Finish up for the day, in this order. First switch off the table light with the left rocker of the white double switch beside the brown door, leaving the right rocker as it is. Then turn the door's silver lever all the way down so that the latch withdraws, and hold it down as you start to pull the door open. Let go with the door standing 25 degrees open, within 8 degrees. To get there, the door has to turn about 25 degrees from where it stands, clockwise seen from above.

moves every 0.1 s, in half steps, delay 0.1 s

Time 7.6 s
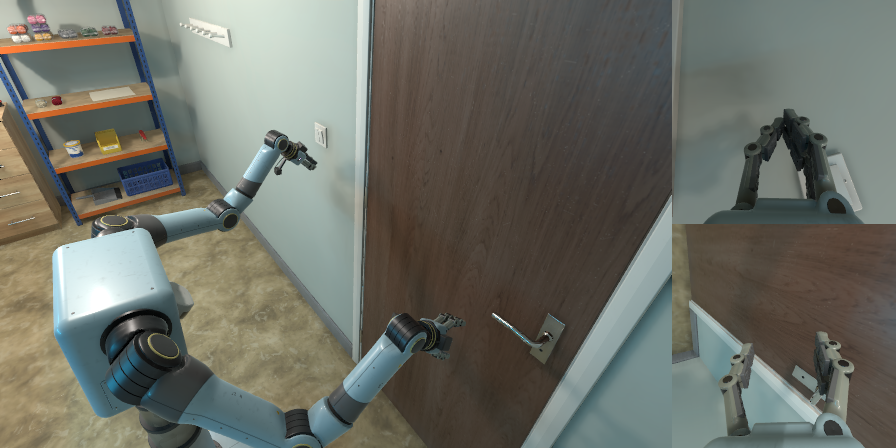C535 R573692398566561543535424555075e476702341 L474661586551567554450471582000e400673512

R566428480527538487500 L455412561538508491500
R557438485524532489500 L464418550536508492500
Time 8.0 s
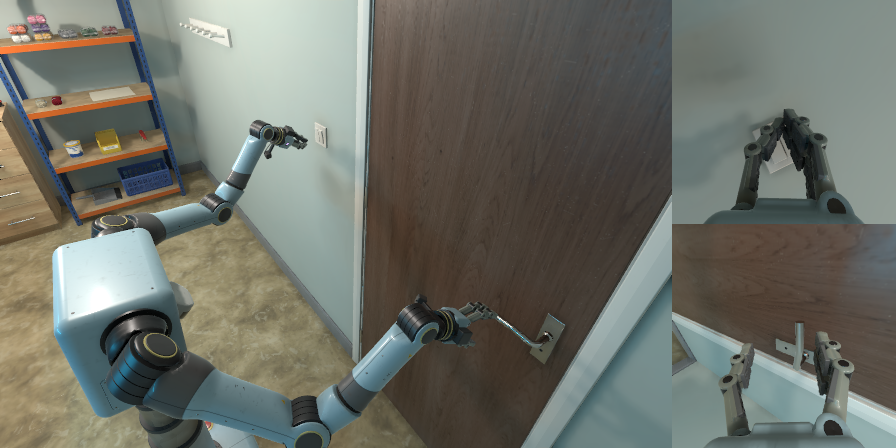C535 R586678394580549536539413530075e481697345 L466644598558548566452454575000e392671518

R511488495 L496484506
R504496498
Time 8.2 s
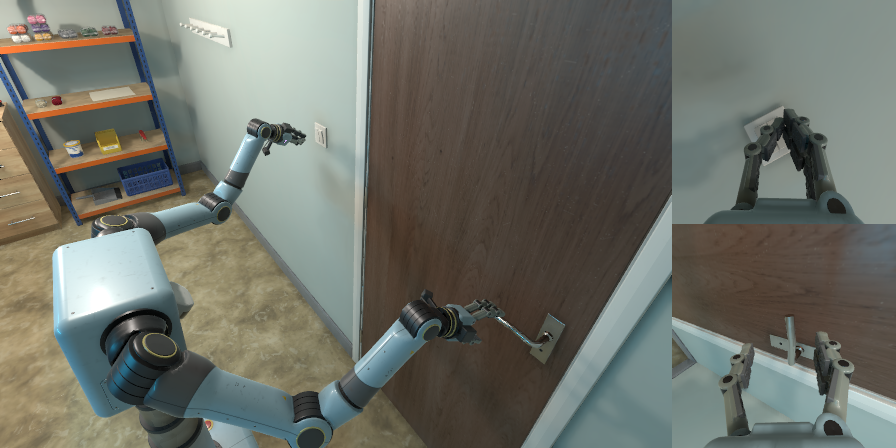C535 R588676394582546533540412525075e482695347 L465641599559544568453450573000e391671519

L499500498
hold
hold
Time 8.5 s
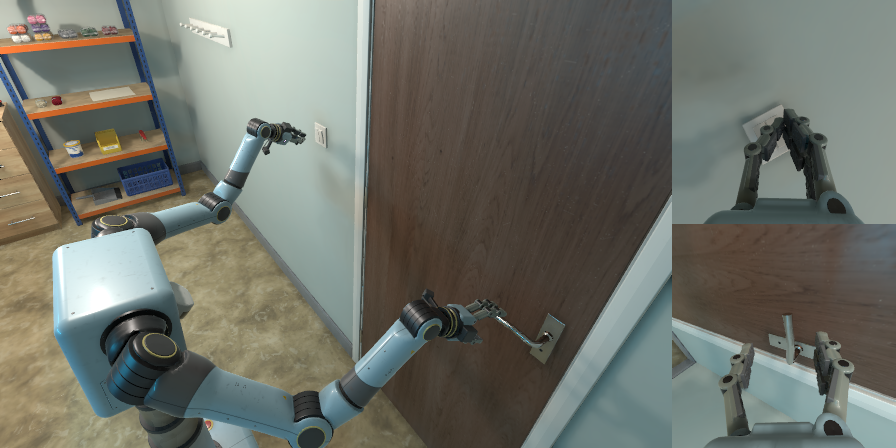C535 R589676394582546533540412525075e482695347 L465640599559544568453450573000e391670519

L507498501
L519494502
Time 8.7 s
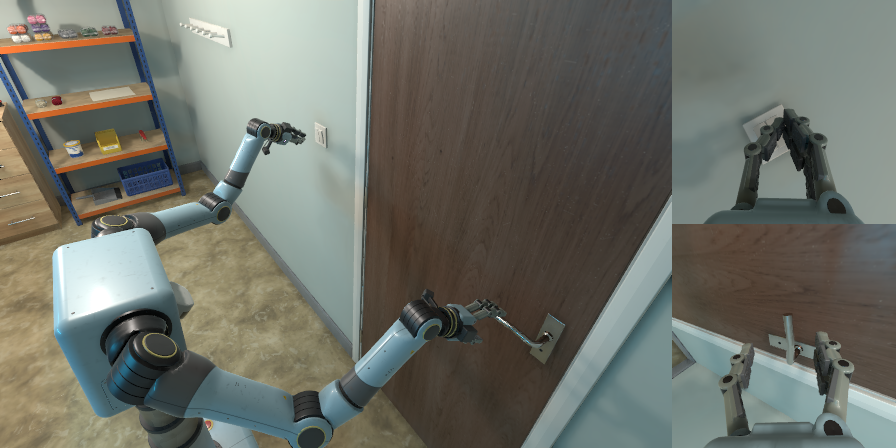C535 R589676394582546533540412525075e482695347 L465640599559544568453450573000e391670519

L532492507
L539490513
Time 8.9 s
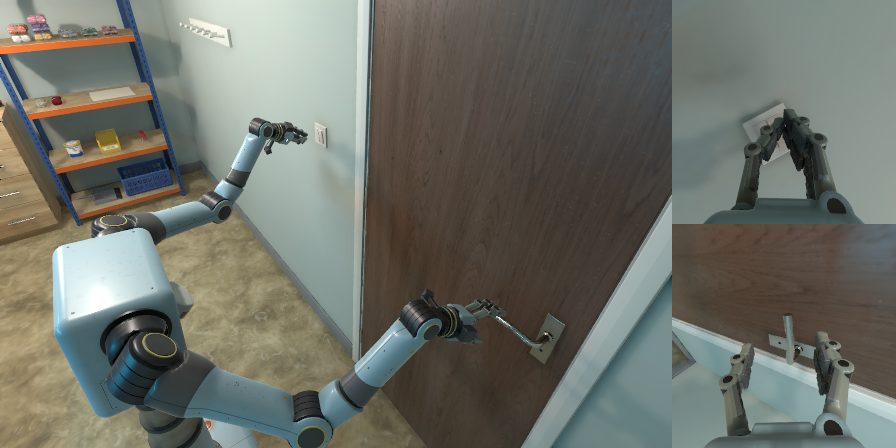C535 R589676394582546533539412525075e482695347 L467640600559544568453450573000e392669519

L541492516
L534494517502500499500
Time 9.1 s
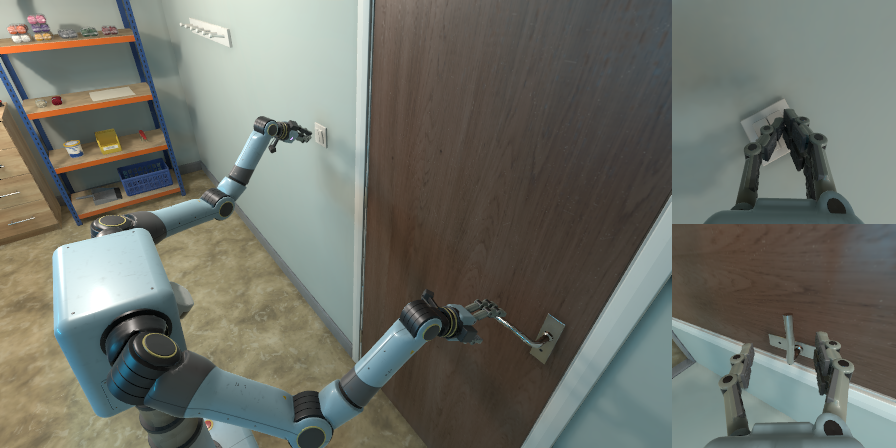C535 R589676394582546533540412525075e482695347 L472639602559544568453450573000e395665518

L526496514
L519498513
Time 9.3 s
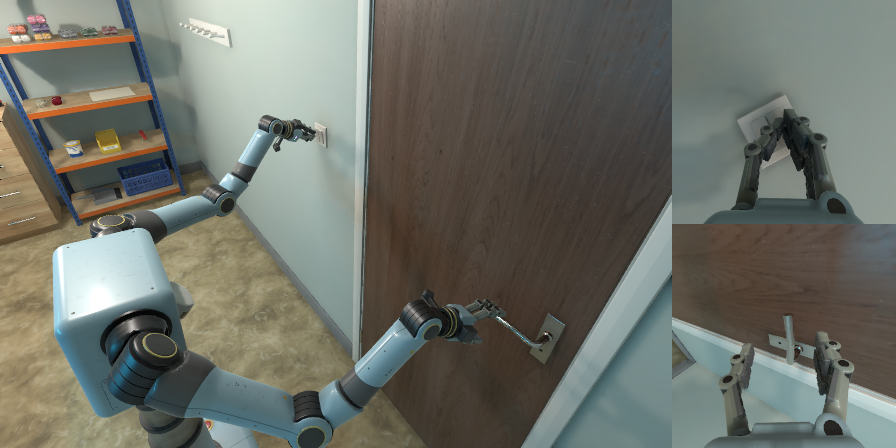C535 R589676394582546533539412525075e482695347 L476639604559544568453450573000e398659517

L514500511
L515500513
